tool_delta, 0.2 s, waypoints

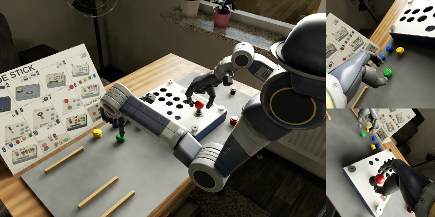R 146 604 794, 1 100 0, -95 1 31, 42, tips 15 19 124, 23 76 125, 6 75 125, -9 40 63, -22 39 56. L -138 639 699, 0 100 1, 32 1 -95, 45, tips 15 -17 124, 24 -77 125, 7 -77 125, -10 -40 66, -22 -39 59. Base. Camera 715, 1 62 78, 100 -2 0

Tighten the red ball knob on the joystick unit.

R500501501499500453501t500499500i500499500m500501500r500500501l501499502 L500500500500500500499t500500500i500500500m500500500r500500500l500500499 B500500500
